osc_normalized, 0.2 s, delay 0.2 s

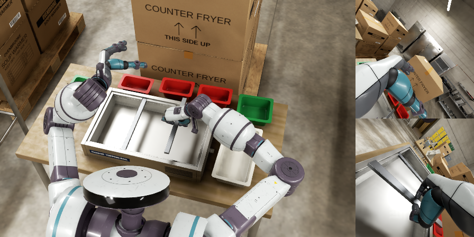R 740 35 140, 31 0 -95, -1 100 0, 5, tips 24 42 133, 26 79 135, 9 56 78. L 621 160 651, 75 -63 -20, -63 -77 8, 119, tips 21 13 152, 30 -130 154, 6 -130 154. Base. Camera -391 -318 1678, 59 18 -78, 28 -96 -2

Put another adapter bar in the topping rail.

[-0.007, 0.015, -0.039, 0.000, 0.000, 0.000, 1.00, 0.000, 0.000, 0.000, 0.000, 0.000, 0.000, 0.000, 0.000, 0.000, 0.000, 0.000, 0.000, 0.000, 0.000, 0.000, -1.00, 0.000, 0.000, 0.000, 0.000, 0.000, 0.000, 0.000, 0.000, 0.000, 0.000, 0.000, 0.000]
